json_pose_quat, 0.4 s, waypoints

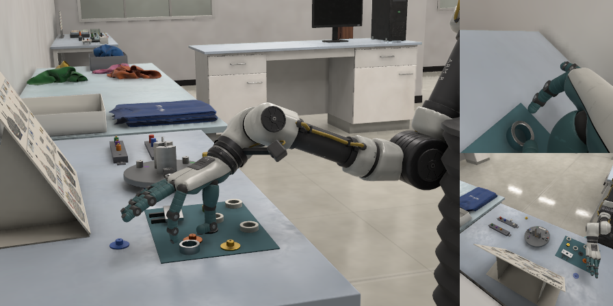R 606 -146 32, 28 16 -95, 87 36 32, 80, tips 16 16 107, 21 68 126, 4 153 102, -18 145 98, -38 123 85. Base. Camera 746 770 407, -23 -94 -25, -97 24 -2
{"arm": {"position": [0.606, -0.146, 0.032], "rotation": [0.075, 0.544, 0.823, 0.147], "gripper": 0.080, "thumb": [0.016, 0.016, 0.107], "index": [0.021, 0.068, 0.126], "middle": [0.004, 0.153, 0.102], "ring": [-0.018, 0.145, 0.098], "little": [-0.038, 0.123, 0.085]}, "base": [0.000, 0.000, 0.000]}

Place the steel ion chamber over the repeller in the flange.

{"arm": {"position": [0.605, -0.146, 0.013], "thumb": [0.015, 0.015, 0.107], "middle": [0.004, 0.153, 0.103]}}
